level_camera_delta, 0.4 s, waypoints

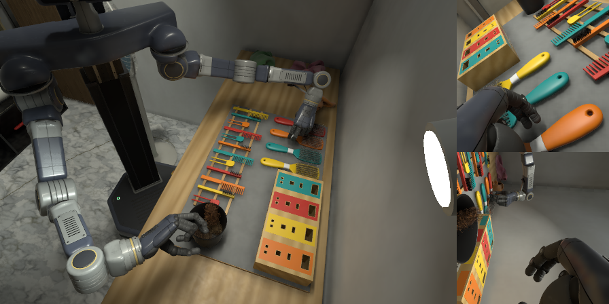R -48 628 233, 88 47 -9, 29 -36 89, 34, tips 15 22 124, 23 71 125, 6 71 125, -10 41 66, -21 39 60. L 306 802 765, -11 99 4, 34 0 94, 38, tips 15 -20 124, 24 -73 126, 6 -73 126, -10 -40 66, -22 -39 60. Base. Camera 850, 3 78 63, 100 -4 0

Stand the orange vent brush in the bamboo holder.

R500501500500500500501t500500500m500501500r500500499l500500500 L500522500500500500501t500500499i500499499m500500499r500500501l500500499 B500500499
